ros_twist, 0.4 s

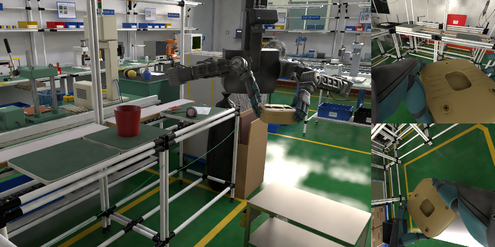R 562 -18 1121, 21 92 -33, 50 -39 -77, 30, tips 55 104 74, 27 143 97, 4 154 101, -18 145 97. L 602 63 1048, 0 -57 -82, -100 1 0, 96, tips 2 26 114, 20 -123 113, 4 -119 117, -12 -115 116. Base. Camera 2024 -451 1442, -95 3 -30, 2 100 1

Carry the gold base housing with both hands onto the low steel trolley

right_twist: {linear: {x: 0.000, y: 0.000, z: 0.000}, angular: {x: 0.00, y: 0.00, z: 0.00}}
right_gripper: {position: 0.015}
right_thumb: {thumb_x: 0.000, thumb_y: 0.000, thumb_z: 0.000}
right_index: {index_x: 0.000, index_y: 0.000, index_z: 0.000}
right_middle: {middle_x: -0.002, middle_y: -0.002, middle_z: 0.003}
right_ring: {ring_x: 0.000, ring_y: 0.000, ring_z: 0.000}
left_twist: {linear: {x: 0.000, y: 0.000, z: 0.000}, angular: {x: 0.00, y: 0.00, z: 0.00}}
left_gripper: {position: 0.096}
left_thumb: {thumb_x: 0.000, thumb_y: 0.000, thumb_z: 0.000}
left_index: {index_x: 0.000, index_y: 0.000, index_z: 0.000}
left_middle: {middle_x: 0.000, middle_y: 0.000, middle_z: 0.000}
left_ring: {ring_x: 0.000, ring_y: 0.000, ring_z: 0.000}
cmd_vel: {linear: {x: -0.139, y: 0.103}, angular: {z: 0.413}}
